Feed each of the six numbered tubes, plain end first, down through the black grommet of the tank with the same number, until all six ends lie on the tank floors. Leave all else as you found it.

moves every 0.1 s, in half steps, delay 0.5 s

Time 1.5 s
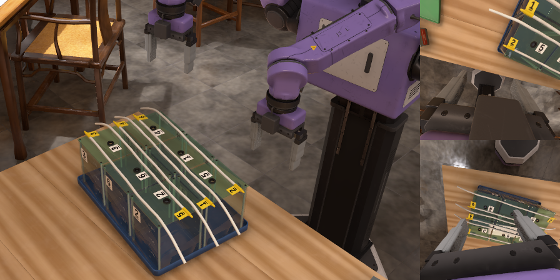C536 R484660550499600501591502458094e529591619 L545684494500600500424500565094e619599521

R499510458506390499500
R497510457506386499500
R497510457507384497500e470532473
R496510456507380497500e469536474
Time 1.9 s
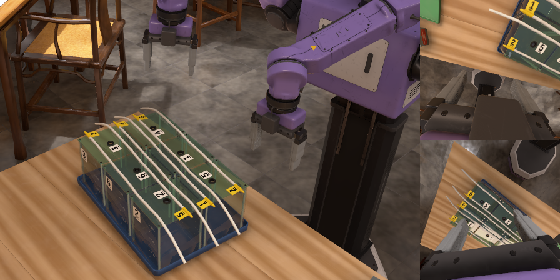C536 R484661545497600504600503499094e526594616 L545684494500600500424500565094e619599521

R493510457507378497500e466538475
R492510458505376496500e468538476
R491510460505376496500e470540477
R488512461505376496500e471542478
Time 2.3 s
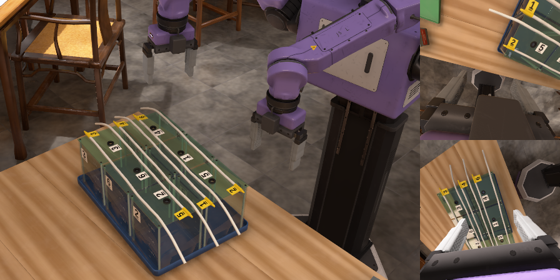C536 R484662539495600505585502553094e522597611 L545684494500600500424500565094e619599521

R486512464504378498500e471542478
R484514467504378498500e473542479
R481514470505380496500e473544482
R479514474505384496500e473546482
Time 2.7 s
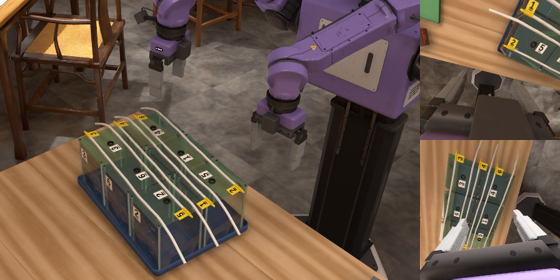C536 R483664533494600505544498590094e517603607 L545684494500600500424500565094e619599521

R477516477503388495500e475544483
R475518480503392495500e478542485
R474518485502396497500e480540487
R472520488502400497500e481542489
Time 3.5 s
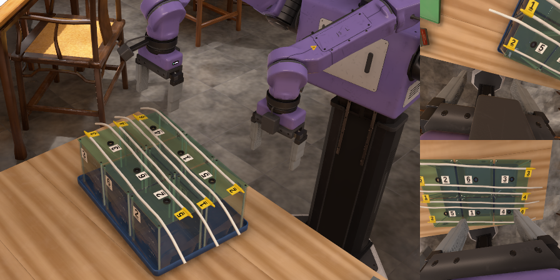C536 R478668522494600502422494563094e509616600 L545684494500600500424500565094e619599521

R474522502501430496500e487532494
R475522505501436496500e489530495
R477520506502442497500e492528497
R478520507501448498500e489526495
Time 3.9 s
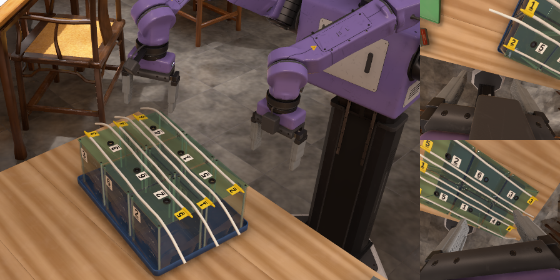C536 R474671521495600501401495516094e506622599 L545684494500600500424500565094e619599521

R481516507499456497500
R484516506499464497500
R487512505499472497500
R491510503501478498500
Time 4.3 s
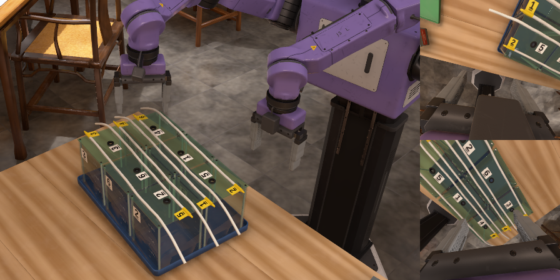C536 R469674521498600500403498477094e504627598 L545684494500600500424500565094e619599521

hold
R497504501500492500500
hold
R499500502
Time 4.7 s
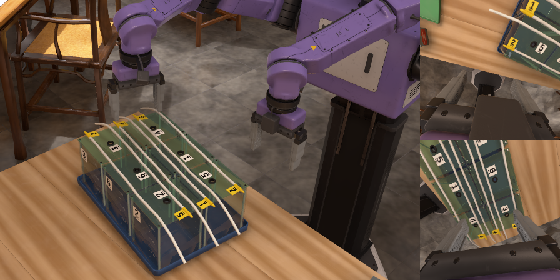C536 R466677522499600500411499454094e503631597 L545684494500600500424500565094e619599521

hold
hold
hold
R496500492 L509492490507502507500
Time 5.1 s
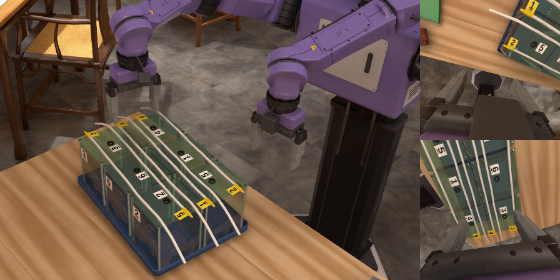C536 R465679522500600500416500446094e503632597 L545684494500600500424500565094e619599521

R490506486502500501460 L520482477514502515500
R487536484502500501460 L539464454528504531500
R490568483502500501460 L554450435539506543500
R493590488500500500460 L564436420547506551500
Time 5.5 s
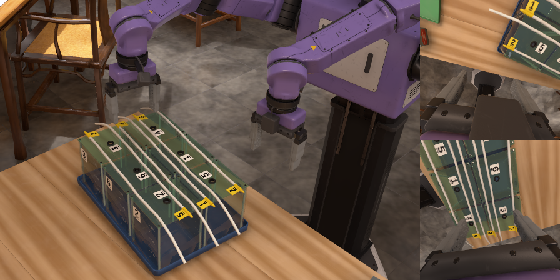C536 R465679522500600500417500445094e503632597 L545684494500600500424500565094e619599521

R496592492 L570430414550508555500
R497576498 L573428414550508558500
R499554502 L574426412550508558500
R500532500500500500500 L575424411549506560500
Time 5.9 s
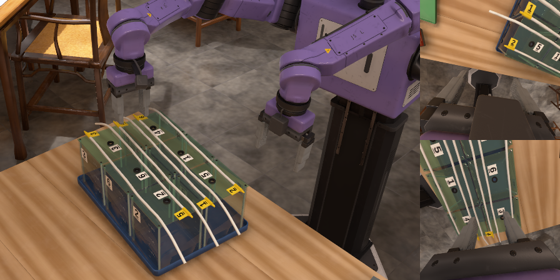C536 R463681521500600500417500445039e504633594 L548681491491599508426488566094e625598517

L576424409550506558500
L571428413547506556500
R500502500 L564434423541504550500
L550448440531504540500
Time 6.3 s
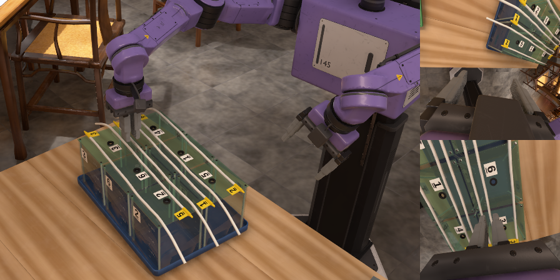C536 R463694520500600500417500445014e503639593 L559670478464587534437451561094e647603501

L535462459521502529500
L520478477
hold
L502496497503500502500
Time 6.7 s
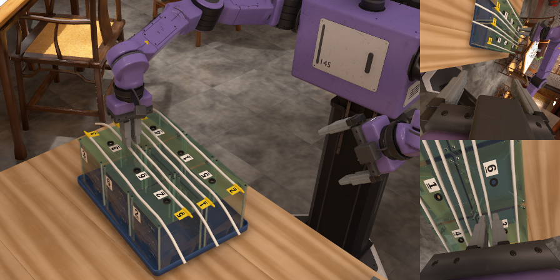C536 R463697519500600500417500445014e502641593 L570659464443561554459421546094e663616491

hold
hold
hold
R500508500
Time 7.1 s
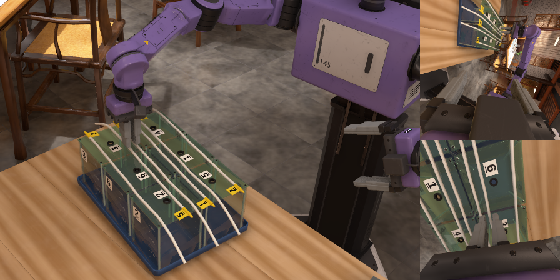C536 R463697520500600500417500445014e502641593 L575653458435546561472411537094e667623487

R500516500500502500500
R500526500
R500530500500504500500
R499528502
R499524502 L502500501
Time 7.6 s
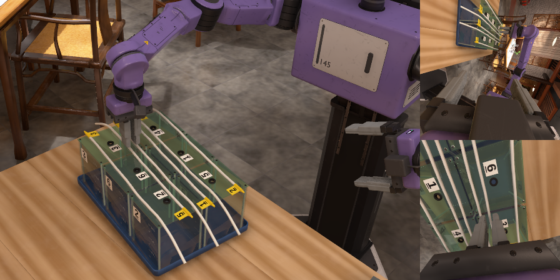C536 R463697520500600500417500445014e502641593 L576653458435544561473411536094e667624487

R499516502
R500510500
hold
hold
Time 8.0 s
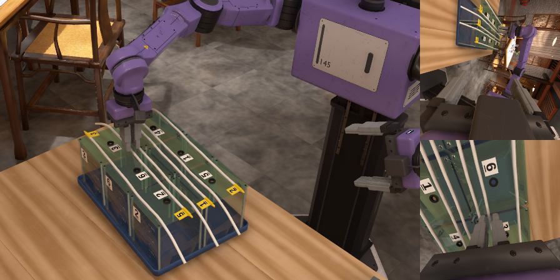C536 R463701520500600501416500446014e502643593 L576653458435544561473411536094e667624487

hold
R500500500500500500492
hold
hold
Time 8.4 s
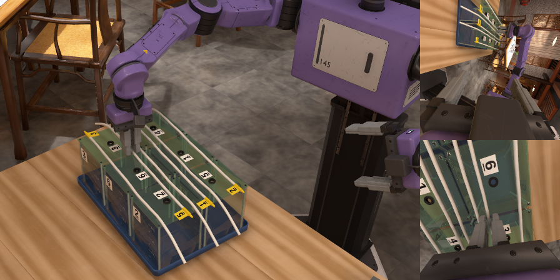C536 R463703520500600501416500446014e502644594 L576653458435544561473411536094e667624487

hold
hold
R500500500500500500497
hold
hold
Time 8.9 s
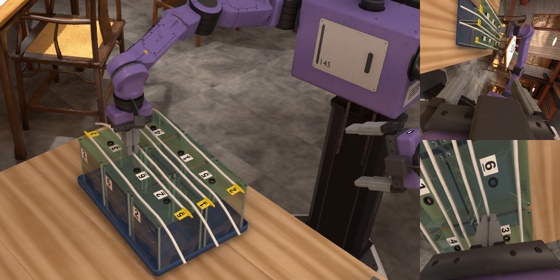C536 R462704520500600501416500446005e502644593 L576653458435544561473411536094e667624487

R500478500500500500507
R500450500
R500404500498500499500
R503366502497500498500
R511336502492498494500
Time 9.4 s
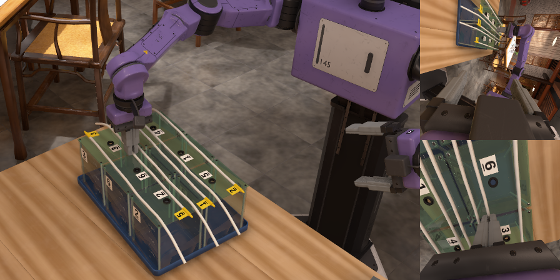C536 R462704520500600501416500446005e502644593 L576653458435544561473411536094e667624487

R522324503487498491500
R540320498480498487500
R556320489473498482500
R570332475465496477500
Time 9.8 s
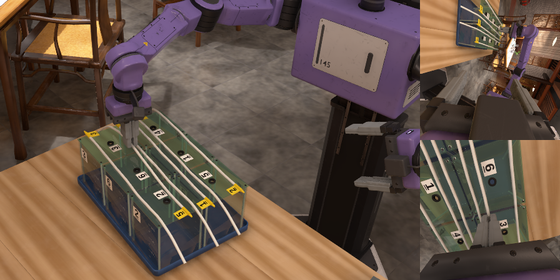C536 R462695520500600500416500446005e502642593 L576653458435544561473411536094e667624487

R582350457459496472500
R592382434450494466500
R600410416445494463500
R615444404442494461500e466534525
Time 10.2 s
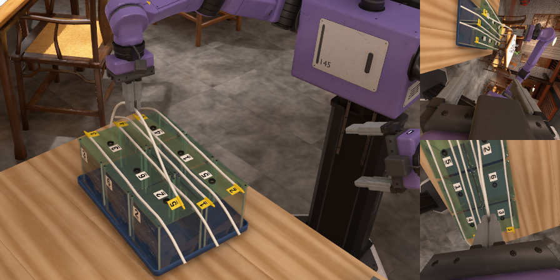C536 R465673520504600494416500446005e505631594 L576653458435544561473411536094e667624487

R631468403443494459500
R638484407446496461500
R636492416451496465500
R625500425458498469500
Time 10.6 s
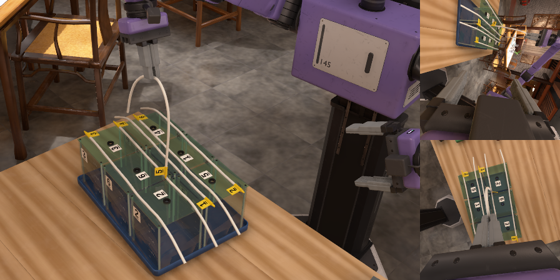C536 R478647513519594472417500444005e507623596 L576653458435544561473411536094e667624487

R611510435465498474500
R593522444473498479500
R573534455481498485500
R553538468
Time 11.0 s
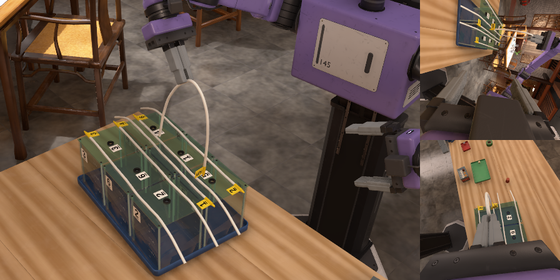C536 R495642500536580451419500441005e502629600 L576653458435544561473411536094e667624487

R536536479493500496500
R522530488
R511522495
hold
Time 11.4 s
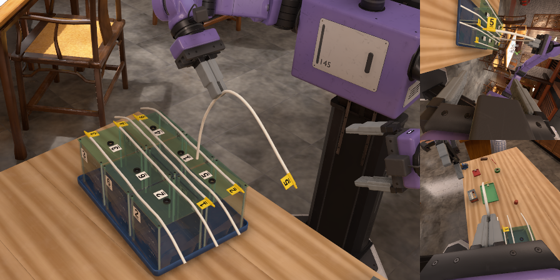C536 R514643488547562437420500440005e499638601 L576653458435544561473411536094e667624487

hold
hold
hold
hold
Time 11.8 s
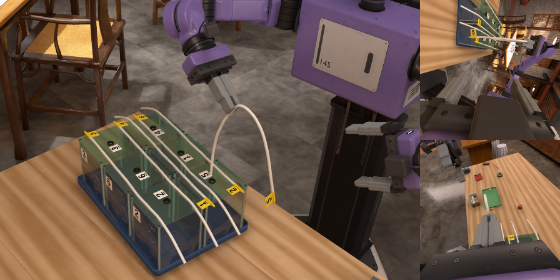C536 R520648485549558435420500440005e498643600 L576653458435544561473411536094e667624487

hold
hold
hold
hold
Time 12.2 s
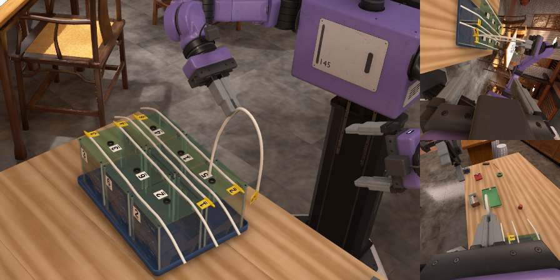C536 R520650485549558435420500440005e498644600 L576653458435544561473411536094e667624487

hold
hold
hold
hold
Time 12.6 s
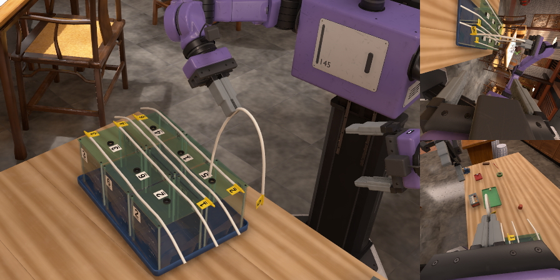C536 R520650485549558435420500440005e498644600 L576653458435544561473411536094e667624487

hold
hold
hold
hold
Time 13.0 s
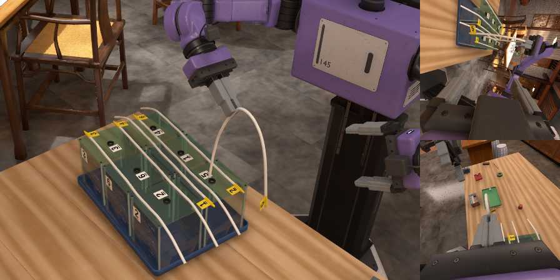C536 R520650485549558435420500440005e498644600 L576653458435544561473411536094e667624487

R502502501
R505502503
R506504506
R506504506
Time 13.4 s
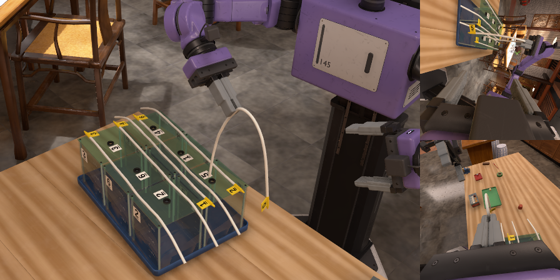C536 R520650485549558435420500440005e498644600 L576653458435544561473411536094e667624487

R506504506
R507502504
R507502504
R507504504
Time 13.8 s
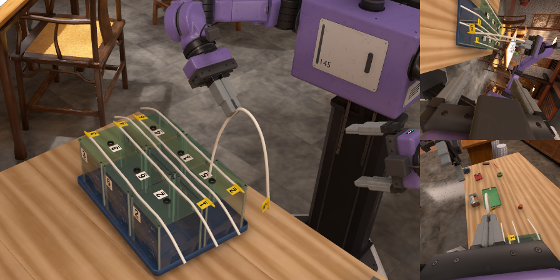C536 R521650485549558435420500440005e498644600 L576653458435544561473411536094e667624487

R504504505
R502506504
hold
hold
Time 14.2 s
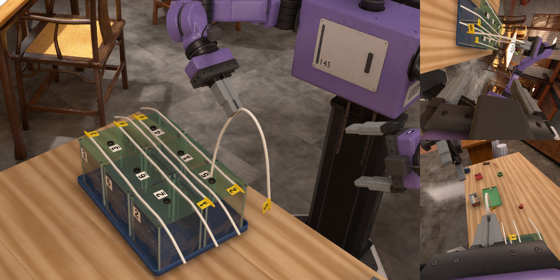C536 R522651486549558435420500440005e497645601 L576653458435544561473411536094e667624487

hold
hold
hold
hold
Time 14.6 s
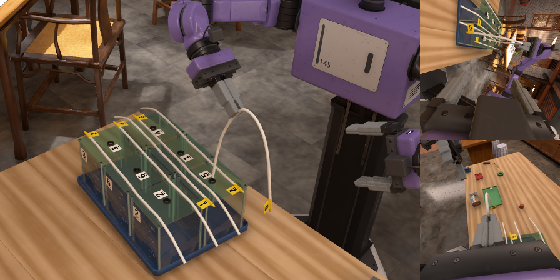C536 R522651486549558435420500440005e497645602 L576653458435544561473411536094e667624487

hold
hold
hold
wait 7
R500502500
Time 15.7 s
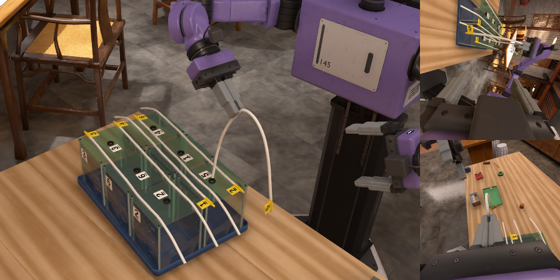C536 R522652486549558435420500440005e497645602 L576653458435544561473411536094e667624487

R500504500
R502506501
R502508501
R500510500
R500516500
R498520499
R498524499
R497524501
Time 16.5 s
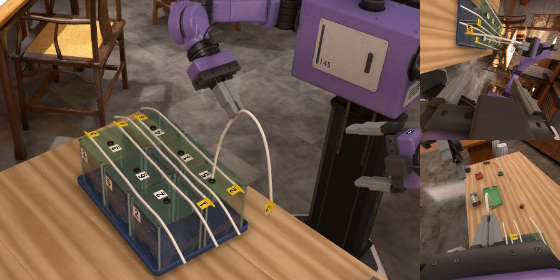C536 R522652486549558435420500440005e497646602 L576653458435544561473411536094e667624487

R497518501
hold
R500504500
hold
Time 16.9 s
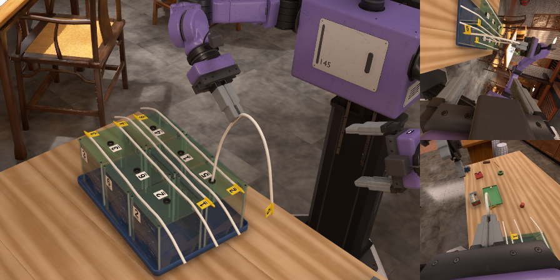C536 R522655486549558435420500440005e497647602 L576653458435544561473411536094e667624487

hold
hold
hold
hold
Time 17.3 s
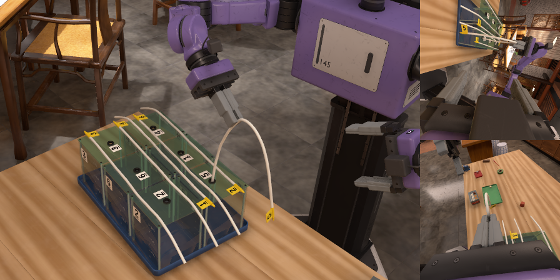C536 R522657486549558435420500440005e496648603 L576653458435544561473411536094e667624487

R498512499
R497526501
R493552500
R492572502
R488592504
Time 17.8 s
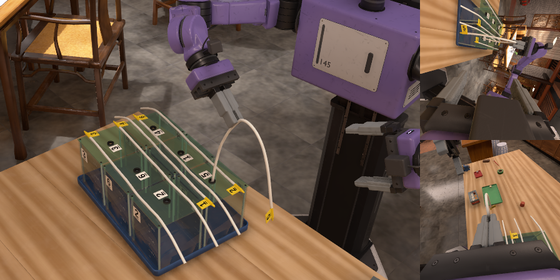C536 R522658486549558435420500440005e496648603 L576653458435544561473411536094e667624487

R484602509
R482606512
R482604517
R482596519
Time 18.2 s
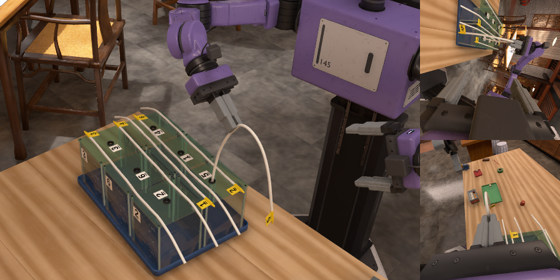C536 R522662486549558435420500440005e496650603 L576653458435544561473411536094e667624487

R482584519
R486564517
R489546512
R494528508
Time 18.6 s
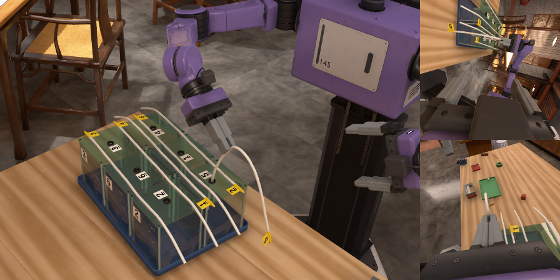C536 R519677487549558435420500440005e495657605 L576653458435544561473411536094e667624487

hold
hold
hold
hold
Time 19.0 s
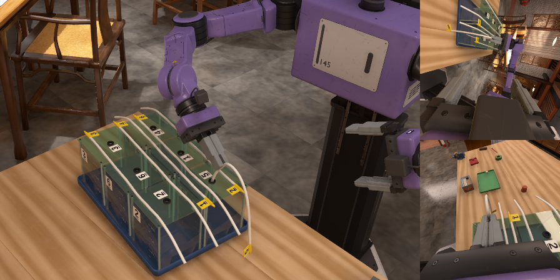C536 R517690490549558435420500440005e494663609 L576653458435544561473411536094e667624487

hold
R500500500500500500510
R500500500500500500509
hold
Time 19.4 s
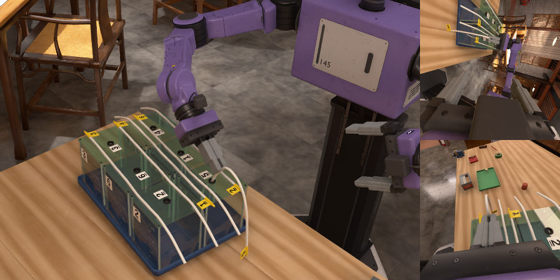C536 R516692490549558435420500440005e494664610 L576653458435544561473411536094e667624487

hold
hold
hold
hold
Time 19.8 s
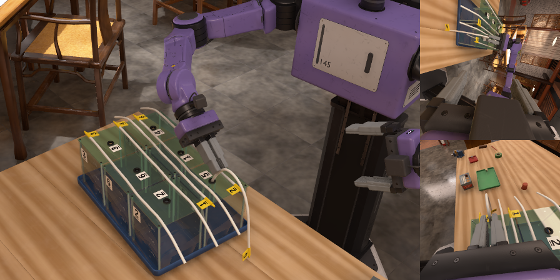C536 R516692490549558435420500440015e494664610 L576653458435544561473411536094e667624487

hold
hold
hold
R493490510
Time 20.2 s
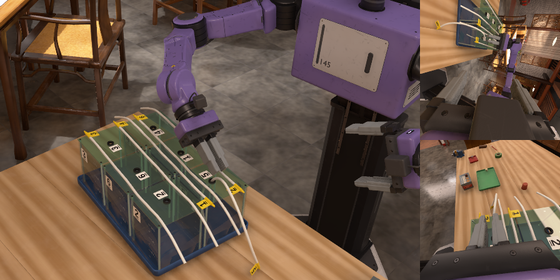C536 R516692490549558435420500440014e494665610 L576653458435544561473411536094e667624487

R482478519
R459454528501500503500
R434436530503502507500
R399428514506504516500
R366432492508506524492
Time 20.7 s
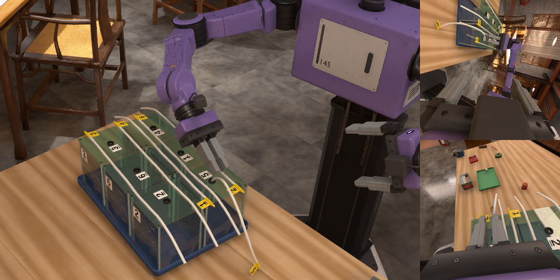C536 R516692490549558435420500440014e494665610 L576653458435544561473411536094e667624487

R343452469512508532500
R329476452515512539500
R329510450517516550500
R338538451519518558500
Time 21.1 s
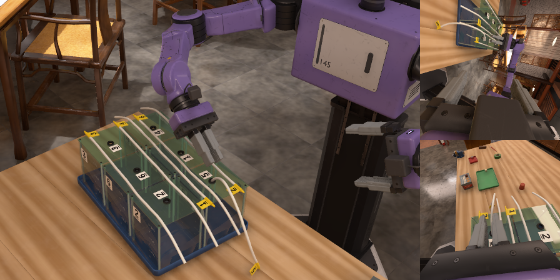C536 R511687494548559435420499440014e493662613 L576653458435544561473411536094e667624487

R370566463519518558500
R407580473517516553500
R444580484512512539500
R471566490
